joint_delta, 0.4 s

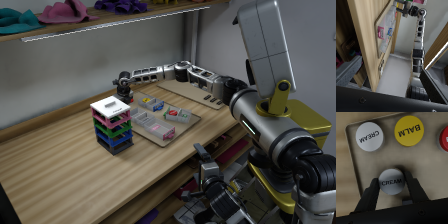R joints 88 69 -99 56 -94 68 41, 482 -618 27, 16 -20 -97, -78 -62 0, 48. L joints 4 20 -21 139 -99 69 -128, 265 -27 146, 0 -99 -17, 0 -17 99, 110. Torso joints 331. Base. Camera 521 558 738, -21 -82 -53, -97 24 1

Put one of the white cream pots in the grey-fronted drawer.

R511504503505495513499495 B500500500
